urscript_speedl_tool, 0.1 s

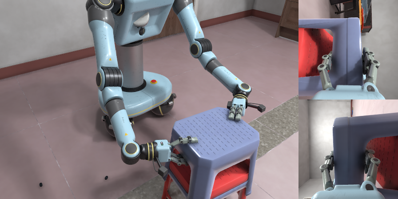R 162 647 629, 99 5 12, -4 100 -7, 72. L 342 646 751, -38 15 -91, -21 -98 -7, 78. Camera 1074, 0 56 83, 100 0 0

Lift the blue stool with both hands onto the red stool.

speedl(in_tool([-0.003, -0.001, 0.003, 0.00, 0.00, 0.00]), a=5) # right
rq_move(131) # right
speedl(in_tool([0.001, -0.002, -0.004, 0.00, 0.01, -0.03]), a=5) # left
rq_move(125) # left
